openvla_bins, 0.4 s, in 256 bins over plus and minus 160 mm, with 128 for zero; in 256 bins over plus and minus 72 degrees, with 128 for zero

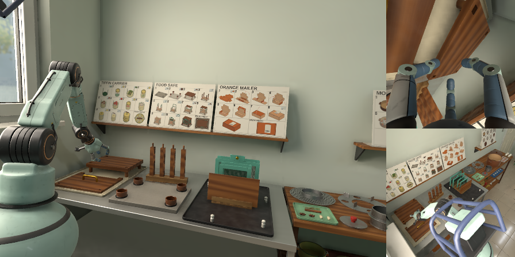R -559 163 1414, 12 62 78, 19 -78 59, 49, tips 0 -33 147, 28 16 147, -28 16 146. Base. Camera 533, 5 -99 -14

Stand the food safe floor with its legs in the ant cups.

129 158 143 144 130 124 89 128 128 128 128 128 128 128 128 128 128 128 128
